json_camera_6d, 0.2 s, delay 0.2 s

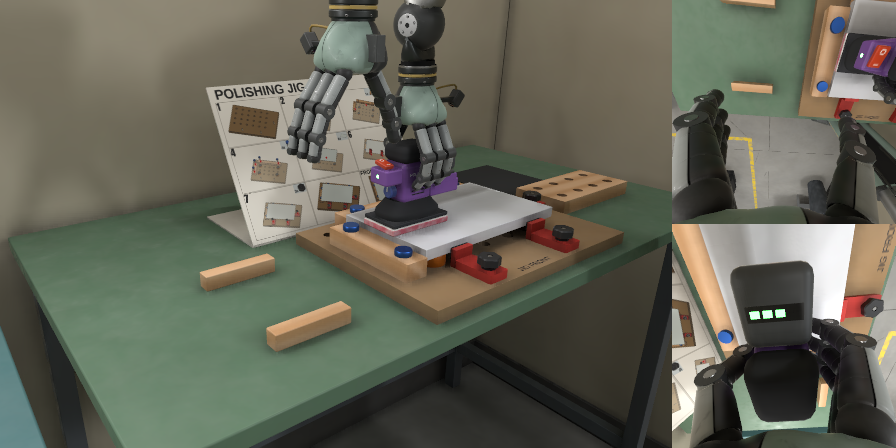R 129 -82 940, 2 93 36, 60 28 -75, 46, tips 0 -34 145, 23 29 146, 0 29 147, -23 29 146. L 20 -111 746, -1 93 36, 80 -21 56, 126, tips 0 76 145, 23 -74 146, 0 -74 147, -23 -74 147. Base. Camera 405, 0 -93 -36
{"right": {"position": [0.129, -0.082, 0.940], "rotation": [0.802, -0.231, 0.551, 0.597, 0.280, -0.752], "gripper": 0.046, "thumb": [0.000, -0.034, 0.145], "index": [0.023, 0.029, 0.146], "middle": [0.000, 0.029, 0.147], "ring": [-0.023, 0.029, 0.146]}, "left": {"position": [0.020, -0.111, 0.746], "rotation": [-0.600, -0.292, 0.745, 0.800, -0.210, 0.562], "gripper": 0.126, "thumb": [0.000, 0.076, 0.145], "index": [0.023, -0.074, 0.146], "middle": [0.000, -0.074, 0.147], "ring": [-0.023, -0.074, 0.147]}, "base": [0.000, 0.000, 0.000]}

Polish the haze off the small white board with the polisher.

{"right": {"position": [0.110, -0.087, 0.964], "rotation": [0.804, -0.224, 0.550, 0.594, 0.292, -0.749], "gripper": 0.031, "thumb": [0.000, -0.004, 0.134], "index": [0.023, 0.019, 0.145], "middle": [0.000, 0.008, 0.140], "ring": [-0.023, 0.010, 0.140]}, "left": {"position": [0.019, -0.111, 0.746], "rotation": [-0.600, -0.290, 0.745, 0.800, -0.210, 0.562], "gripper": 0.126, "thumb": [0.000, 0.075, 0.146], "index": [0.023, -0.074, 0.147], "middle": [0.000, -0.073, 0.147], "ring": [-0.023, -0.074, 0.147]}, "base": [0.000, 0.000, 0.000]}
